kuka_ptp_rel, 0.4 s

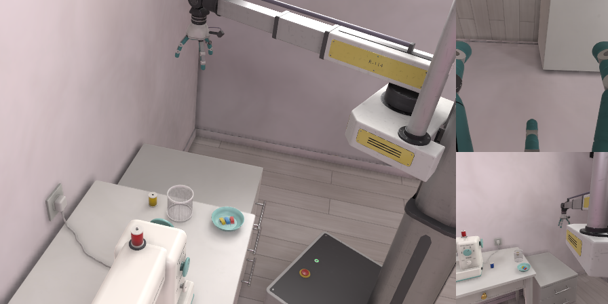R joints -4 167 227 0 -90 -86, 881 65 1029, 0 0 -100, 0 100 0, 142, tips 0 -82 147, 71 41 147, -71 41 147. Torso joints 795. Camera -318 1401 1893, 48 -65 -59, -76 -64 8

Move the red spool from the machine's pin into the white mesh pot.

SET_torso({t1 19.9})
